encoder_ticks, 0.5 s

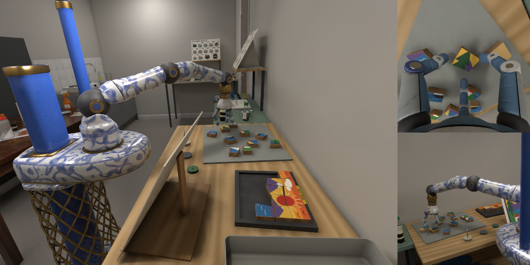R joints -39 69 -6 38 10 72 21, 569 410 63, -3 7 -100, 97 22 -1, 66, tips 0 -41 147, 36 21 147, -35 21 147. Torso joints 590. Base. Camera 525 -754 448, -9 93 -35, 100 7 -6
1603,2838,1983,2479,2162,2865,2290,66,0,-41,147,36,21,147,-35,21,147,590,0,0,2048

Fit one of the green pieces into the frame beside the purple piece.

1601,2850,1985,2501,2162,2823,2287,65,0,-40,147,34,20,147,-34,20,147,590,0,0,2048
